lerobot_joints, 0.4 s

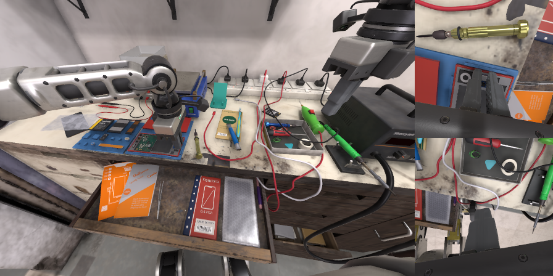R joints 139 70 -110 118 -63 105 39, 330 -300 271, 0 0 -100, 17 -98 0, 0. L joints 94 23 -92 100 -88 86 -30, 425 37 114, 3 -4 -100, -96 28 -4, 8. Torso joints 226. Base. Head -8 45. Camera 121 -11 430, 70 -10 -71, -14 -99 0
{"right_j1.pos": 139.0, "right_j2.pos": 69.7, "right_j3.pos": -110.2, "right_j4.pos": 117.8, "right_j5.pos": -63.4, "right_j6.pos": 105.4, "right_j7.pos": 38.7, "right_grip.pos": 0, "left_j1.pos": 94.0, "left_j2.pos": 23.0, "left_j3.pos": -92.1, "left_j4.pos": 99.5, "left_j5.pos": -87.8, "left_j6.pos": 86.4, "left_j7.pos": -29.6, "left_grip.pos": 8, "t1.pos": 226.3, "forward.pos": 0.0, "left.pos": 0.0, "turn_left.pos": 0.0, "pan.pos": -8.0, "tilt.pos": 45.0}

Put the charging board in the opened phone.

{"right_j1.pos": 139.0, "right_j2.pos": 69.6, "right_j3.pos": -110.2, "right_j4.pos": 117.7, "right_j5.pos": -63.3, "right_j6.pos": 105.4, "right_j7.pos": 38.7, "right_grip.pos": 0, "left_j1.pos": 93.8, "left_j2.pos": 23.3, "left_j3.pos": -92.2, "left_j4.pos": 99.9, "left_j5.pos": -88.0, "left_j6.pos": 86.3, "left_j7.pos": -29.6, "left_grip.pos": 8, "t1.pos": 226.2, "forward.pos": -0.1, "left.pos": 0.0, "turn_left.pos": 0.0, "pan.pos": -8.0, "tilt.pos": 45.0}
